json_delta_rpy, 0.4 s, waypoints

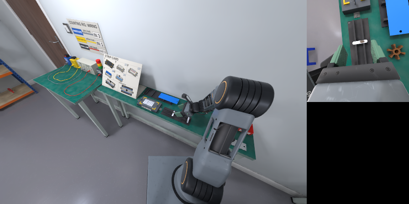R 470 -14 74, 33 65 -68, 89 -45 0, 64. Base. Camera 19 167 667, 67 1 -74, 1 -100 0

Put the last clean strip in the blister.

{"arm": {"position": {"x": -32.3, "y": -60.0, "z": -20.2}, "rotation": {"roll": -0.1, "pitch": 0.2, "yaw": 0.6}}}
